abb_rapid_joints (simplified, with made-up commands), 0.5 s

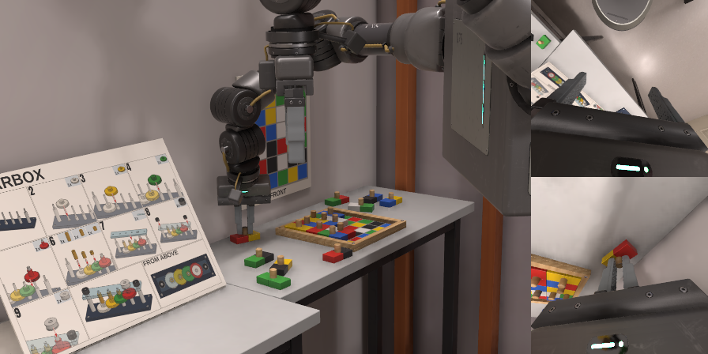R joints 91 56 -122 92 -69 -15 -147, 476 -542 31, 2 -31 -95, 100 6 0, 12. L joints 130 11 -102 123 -64 31 -155, 382 64 330, 0 0 -100, 0 100 0, 110. Torso joints 770. Base. Camera 415 1119 539, 1 -97 -23, -100 0 -3
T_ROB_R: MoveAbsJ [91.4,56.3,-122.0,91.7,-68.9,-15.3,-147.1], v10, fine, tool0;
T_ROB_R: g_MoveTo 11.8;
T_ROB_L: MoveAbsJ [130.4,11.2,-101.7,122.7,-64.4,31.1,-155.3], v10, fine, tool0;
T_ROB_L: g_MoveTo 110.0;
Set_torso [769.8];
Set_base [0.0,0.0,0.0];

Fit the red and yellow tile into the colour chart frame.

T_ROB_R: MoveAbsJ [95.2,57.6,-120.9,94.4,-73.8,-13.9,-143.9], v60, fine, tool0;
T_ROB_R: g_MoveTo 0.0;
T_ROB_L: MoveAbsJ [130.4,11.2,-101.7,122.8,-64.3,31.1,-155.3], v10, fine, tool0;
Set_base [0.0,-0.1,0.0];
